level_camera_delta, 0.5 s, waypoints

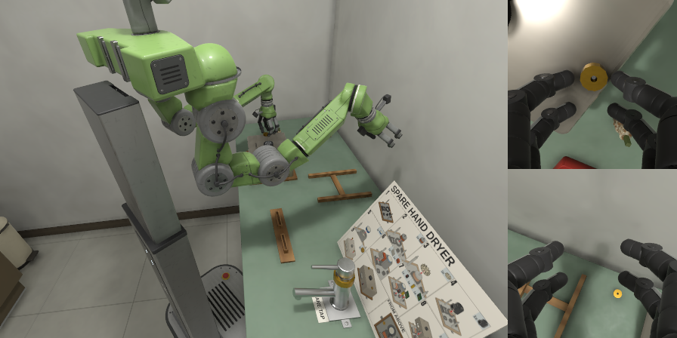R 415 489 837, 62 71 33, 47 0 -88, 54, tips 18 -35 147, 18 35 146, -18 35 146, -18 -35 147. L 23 675 1290, 0 100 1, -60 -1 80, 34, tips 19 25 147, 18 -25 146, -18 -25 146, -18 24 147. Base. Camera 807, -5 58 82, 100 8 0

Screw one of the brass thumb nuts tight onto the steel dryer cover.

R500500500t500499500i500501500m500501500r500500500 L480499507500362500500t500500500i500500500m500500500r500500500 B500500500
